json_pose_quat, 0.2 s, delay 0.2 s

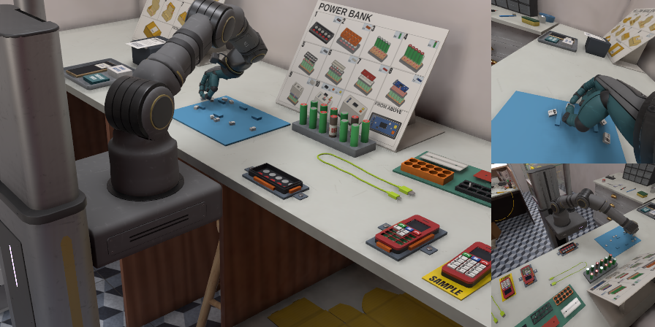R 461 369 26, -46 14 -88, 30 95 0, 0, tips 15 29 91, 15 47 92, 6 36 58. Base. Camera -506 -1001 640, 57 70 -44, 77 -63 0
{"arm": {"position": [0.461, 0.369, 0.026], "rotation": [0.245, -0.147, -0.958, -0.037], "gripper": 0.000, "thumb": [0.015, 0.029, 0.091], "index": [0.015, 0.047, 0.092], "middle": [0.006, 0.036, 0.058]}, "base": [0.000, 0.000, 0.000]}

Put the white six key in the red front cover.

{"arm": {"position": [0.452, 0.309, 0.064], "rotation": [0.243, -0.197, -0.949, -0.045], "thumb": [0.015, 0.032, 0.089], "index": [0.016, 0.045, 0.090], "middle": [0.006, 0.036, 0.059]}}
